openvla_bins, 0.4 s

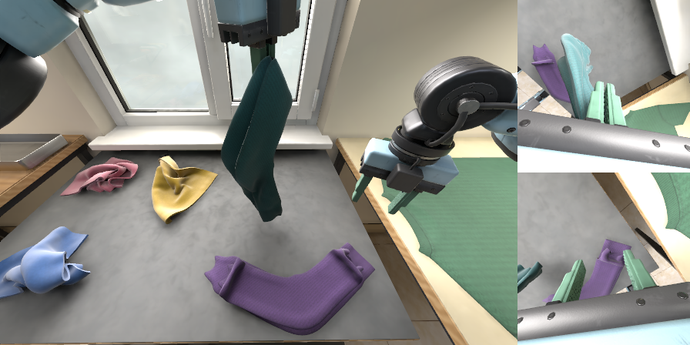R 235 57 350, -1 73 68, 89 31 -32, 56. L 10 -145 297, 7 65 75, 69 -57 44, 3. Base. Head 0 43. Camera 609, 0 -73 -68

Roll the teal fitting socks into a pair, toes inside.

153 135 120 128 128 128 131 178 123 139 158 124 88 11 128 128 128 128 128
